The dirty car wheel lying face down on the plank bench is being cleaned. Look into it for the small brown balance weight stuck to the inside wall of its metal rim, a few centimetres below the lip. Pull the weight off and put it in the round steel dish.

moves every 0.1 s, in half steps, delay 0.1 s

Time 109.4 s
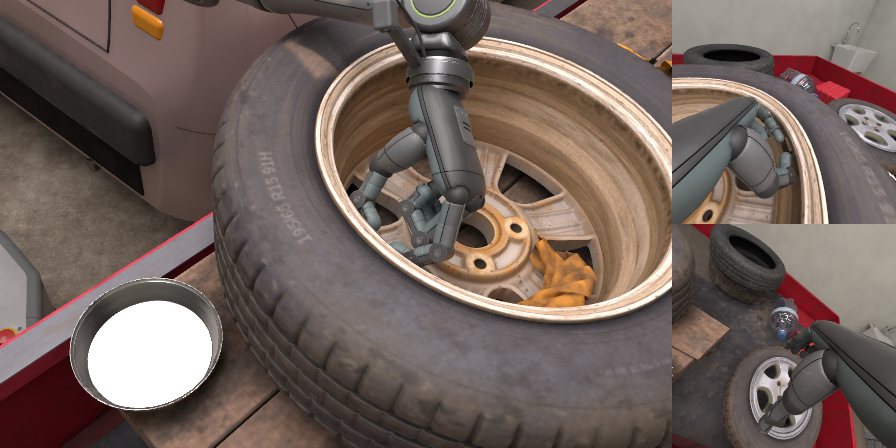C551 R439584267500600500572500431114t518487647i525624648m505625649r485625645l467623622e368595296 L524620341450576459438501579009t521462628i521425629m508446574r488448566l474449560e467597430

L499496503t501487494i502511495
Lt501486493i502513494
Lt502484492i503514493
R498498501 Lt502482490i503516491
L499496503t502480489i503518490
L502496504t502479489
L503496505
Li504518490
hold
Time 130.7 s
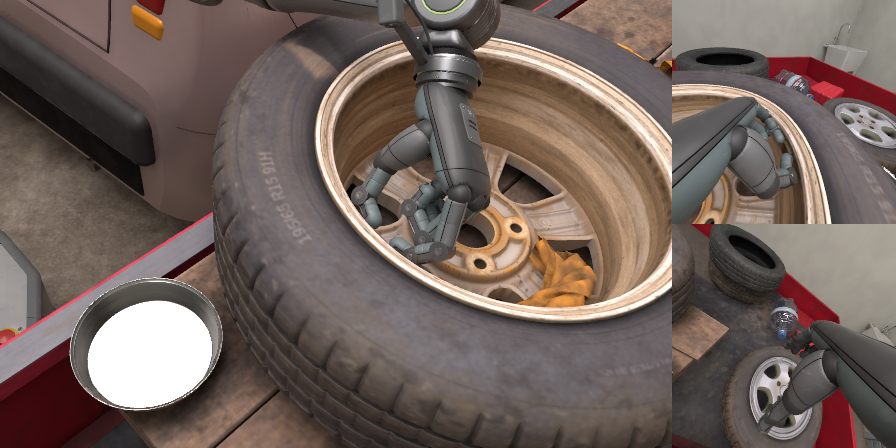C551 R439584267500600500572500431114t518487647i525624648m505625649r485625645l467623622e368596296 L524619341449577461442503582010t521464629i521426628m507446575r488449567l474450561e468595428

hold
L489498494
L491498495
hold
R496498500 L491498495499502498500
hold
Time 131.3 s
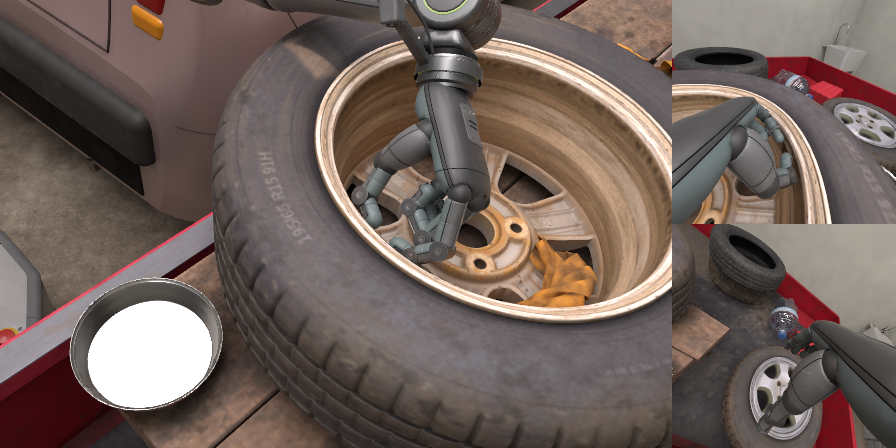C551 R439584267500600500572500431114t518487647i525624648m505625649r485625645l467623622e368596296 L524619341448576461443503582010t521464629i521426628m507446575r488449567l474450561e468595428

hold
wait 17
L497500497
L500500500
hold
L500500500
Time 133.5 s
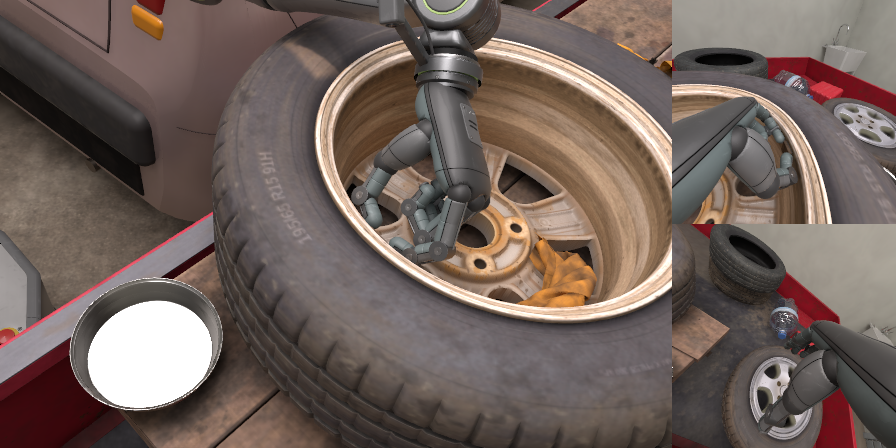C551 R439584267500600500572500431114t518487647i525624648m505625649r485625645l467623622e368596296 L525619341448576461443503582010t521464629i521426628m507446575r488449567l474450561e468595427

hold
R498498501
hold
hold
L501498502
L503498503
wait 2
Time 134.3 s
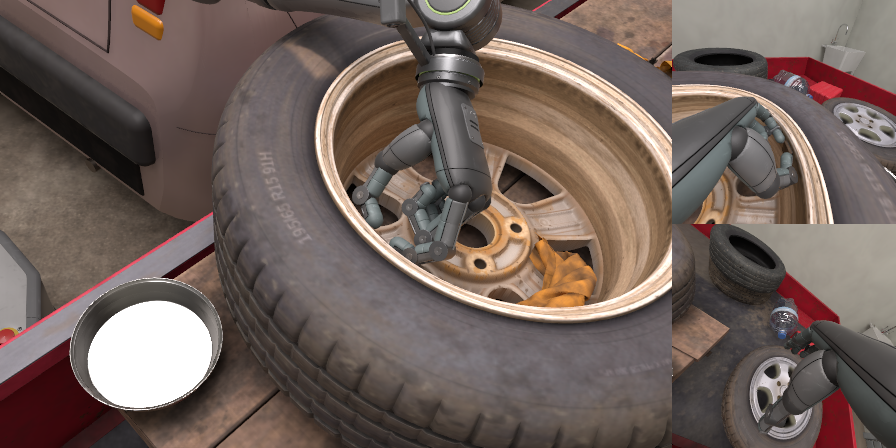C551 R439584267500600500572500431114t518487647i525624648m505625649r485625645l467623622e368595296 L525619341448577462444503583010t522464629i522426628m507446575r488449567l474450561e468594427

hold
L504498505t501480490i503515492r500499499
hold
L504498505
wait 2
L500498500t501486493i501512493
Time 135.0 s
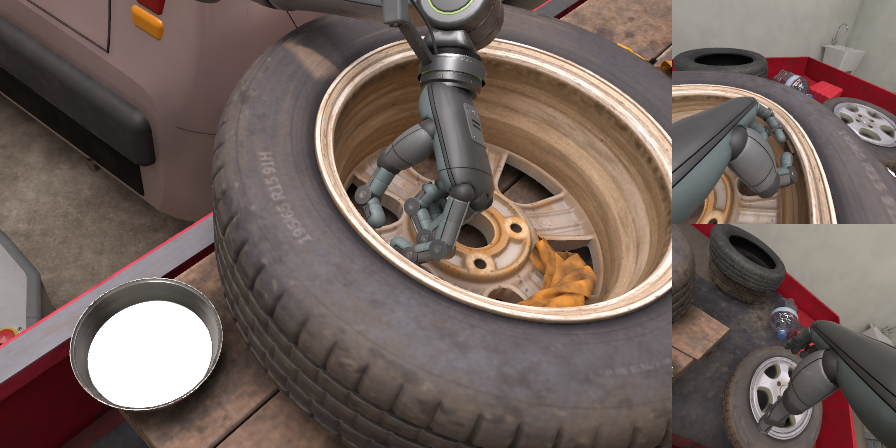C551 R439584267500600500572500431114t518487647i525624648m505625649r485625645l467623622e368595296 L525619342448577462444503583009t522463629i524426629m507446575r488449567l474450561e468594427

L497496499t500495498i500504498
L508494507t500501500i500499500
L519490518
L530484528t500502500i500498500
L530482528t499505500i498495501m500501506r500503503l501502503
L519486522t498508501i497492501m500502509r500504505l501502506
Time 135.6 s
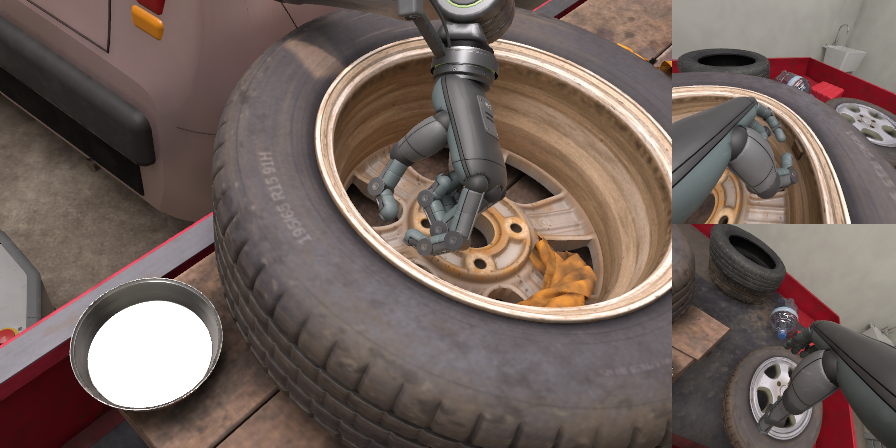C551 R439584267500600500572500431114t518487647i525624648m505625649r485625645l467623622e368596296 L529618344448576461444503582011t522465629i523425629m507446575r488449567l474451561e470591427

Lt498510500i497490500m500502509r500502508l500501504
L500496504t498510502i498489502m500501506l500501502
Lt497510506i497490507m500500504r500501504l500500502
Lt496508508i498492509m500500503r500500503
Lt498505506l501500502
